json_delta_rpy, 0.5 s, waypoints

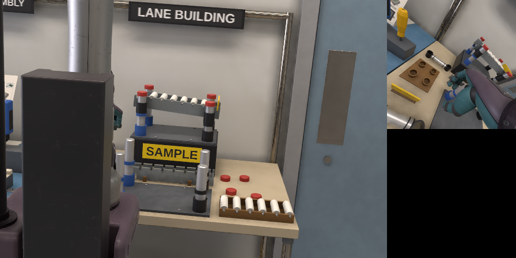R 448 44 1023, 7 0 -100, 100 -6 7, 39, tips 15 20 124, 24 73 126, 6 74 125, -10 40 66, -22 39 59. Camera -931 -210 1408, 97 -1 -23, 1 -100 7

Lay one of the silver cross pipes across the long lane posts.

{"arm": {"position": {"x": -68.9, "y": 78.7, "z": -66.9}, "rotation": {"roll": -0.6, "pitch": -4.0, "yaw": -0.5}, "thumb": {"thumb_x": -0.1, "thumb_y": -0.4, "thumb_z": 0.0}, "index": {"index_x": 0.0, "index_y": -0.1, "index_z": 0.0}, "middle": {"middle_x": 0.0, "middle_y": 0.1, "middle_z": 0.0}, "ring": {"ring_x": 0.0, "ring_y": 0.1, "ring_z": 0.3}, "little": {"little_x": 0.8, "little_y": -0.8, "little_z": -0.1}}}
